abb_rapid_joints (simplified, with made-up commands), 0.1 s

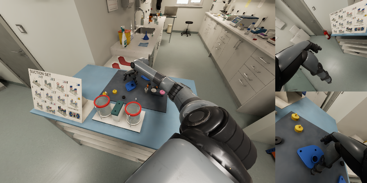R joints 36 49 -21 66 67 -58 -20, 688 -421 75, 0 0 -100, 93 37 0, 96, tips 17 -13 122, 29 106 124, 6 107 125, -13 40 67. L joints -25 71 65 127 90 -97 16, 369 481 399, 0 0 -100, -100 0 0, 96, tips 17 13 122, 29 -106 123, 6 -107 125, -18 -107 121. Torso joints 726. Base. Head -38 45. Camera 113 -50 624, 56 -44 -71, -62 -79 0
T_ROB_R: MoveAbsJ [35.7,49.4,-20.6,65.9,67.0,-58.3,-20.4], v10, fine, tool0;
T_ROB_R: g_MoveTo 96.0;
T_ROB_R: Set_thumb [16.7,-13.3,121.5];
T_ROB_R: Set_index [29.0,105.7,123.6];
T_ROB_R: Set_middle [5.6,107.0,124.5];
T_ROB_R: Set_ring [-13.1,40.4,66.7];
T_ROB_L: MoveAbsJ [-24.5,70.8,65.4,127.4,89.9,-96.9,15.8], v10, fine, tool0;
T_ROB_L: g_MoveTo 96.0;
T_ROB_L: Set_thumb [16.9,12.7,121.9];
T_ROB_L: Set_index [29.1,-106.0,123.5];
T_ROB_L: Set_middle [5.6,-106.9,124.6];
T_ROB_L: Set_ring [-18.0,-107.0,121.0];
Set_torso [726.1];
Set_base [0.0,0.0,0.0];
Set_head [-38.1,45.0];

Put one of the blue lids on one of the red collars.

T_ROB_R: MoveAbsJ [36.2,49.1,-20.7,65.1,67.0,-58.2,-20.8], v40, fine, tool0;
T_ROB_R: Set_thumb [16.6,-13.9,121.7];
T_ROB_R: Set_index [28.7,104.8,123.8];
T_ROB_R: Set_middle [5.6,107.4,124.5];
T_ROB_R: Set_ring [-13.2,40.4,66.2];
T_ROB_L: MoveAbsJ [-24.5,71.1,65.1,127.3,89.8,-96.6,15.9], v40, fine, tool0;
Set_base [-0.4,0.0,0.0];
Set_head [-38.0,45.0];
